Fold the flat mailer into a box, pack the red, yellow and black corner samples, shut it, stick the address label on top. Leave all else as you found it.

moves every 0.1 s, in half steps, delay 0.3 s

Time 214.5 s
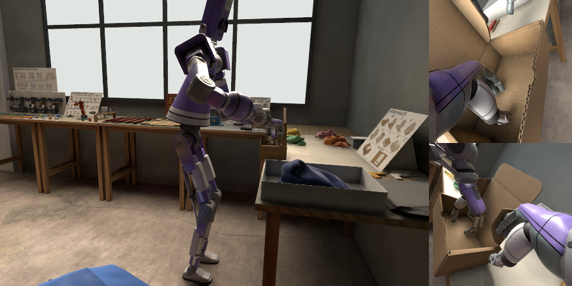C512 R578566598532591525571459557045t515517625i524577625m506576625r490540566e487506537 L584591633506600503447500585043t514483624i523426625m506424625r490460566e522545710

R508498530500518500500i499499500m501504501
R516502535500522500500 Li501491502
R533500544498530500500m500504501 Lt503498501i501490502
R532500534498528500500
R521500517500518500500 Lt504497500
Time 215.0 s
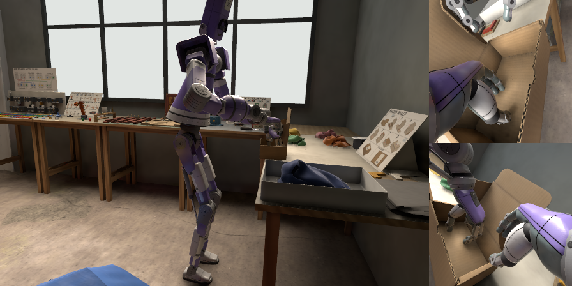C512 R579565606536591522579458545046t515517625i524578625m506576625r490540566e481521546 L584591633506600503447501585043t515483624i524425625m506424625r490460566e522545710

Rm500503500 Li500489500
Lt503498500
Li500489500
Li500489501
Rm500501500
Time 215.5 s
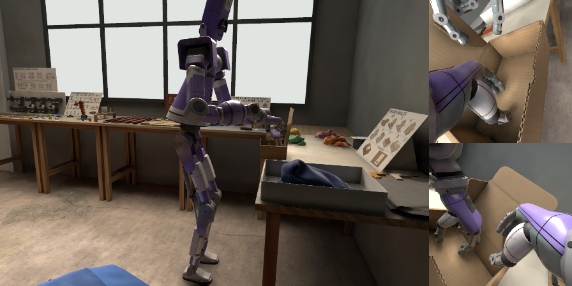C512 R583565611539591517584458535047t515517625i524578625m507579626r490540566e480532557 L584590633506600503447501585043t515482624i524424625m506424625r490460566e522545710

Li501490501
R491502488500490500500 Lt504498500
R474502473500478500500m500501500
R458498470494476508500 Lt503499500
R447492485489482519500m500500499
R447490513486490527500
R452490535486494529500m500499500
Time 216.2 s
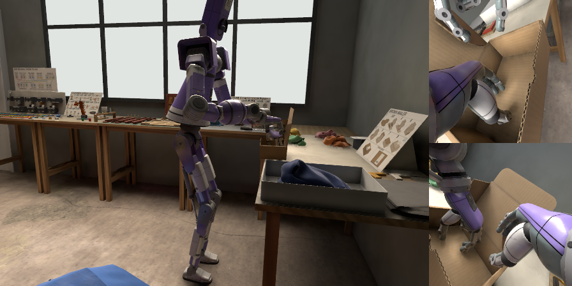C512 R579565608537591519580458543047t515517625i524578625m507579625r490540566e479523547 L584590633506600503447501585044t515482624i524424625m506424625r490460566e522545710

R466492534489498523500
R483496519
R498500502498500502500 Li500489501
hold
Lt503498501
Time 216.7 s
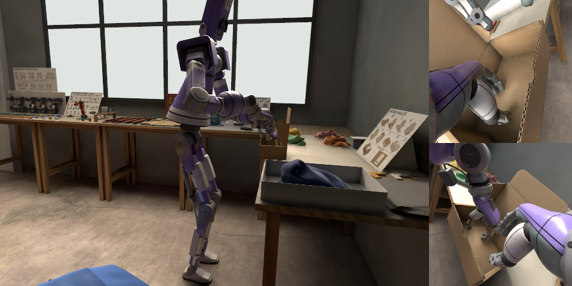C512 R567563612518598511583479551046t515517625i524578625m506578625r490540566e481521546 L584590633506600502447501585044t515483624i524424625m506424625r490460566e522545710

hold
Rt500501500 Li501489500
R520482501498510504500t500505500i500495500m500495500
R544452503496524506500 Lt503499500
R559430509496534508500t500501500i500500501m499500500
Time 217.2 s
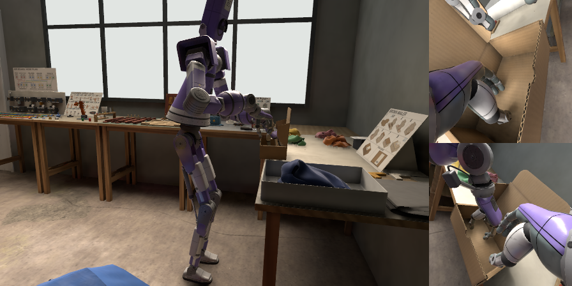C512 R566563612518598511583479552046t515517625i524578625m506578625r490540566e481521546 L584590633506600503447501585044t515482625i523423626m506424625r490460566e522545710

R557422509496538508500t500509498i500496499m500497499r500500499 Li501493500
R550416507496542508500t500501500i500499500m500500501r500499500 Li501494500
R539414508498540506500t500506499i500495499m500496499r500500499 Lt502498500i500496500
R531410508498542506500t500497500i500501500m500500501r500500501 L496526504t501494500i500502501m500502500r500500499
R524410507498540504500t500497500i500501500 Lt501489498i499505500m500505499r500500497
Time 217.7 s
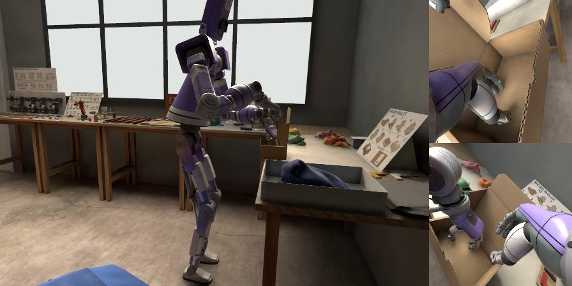C512 R578546614514599504595486527033t515525624i524572625m506573625r490540566e498527555 L584591633506600503447501585046t515483624i524420625m506424625r490460566e522545710

R534416506498538504500 Lt501485498i499507500m500506499
R550428503498538506500 Lt501486498r500500497
R562458498498530506500m500500499 Lt501492499i500506500m500501500r500500497
R568488496500520504500 Lt501499500m500498500
R556522495e517492509 Lt500503501i500504500m500497501r500500497
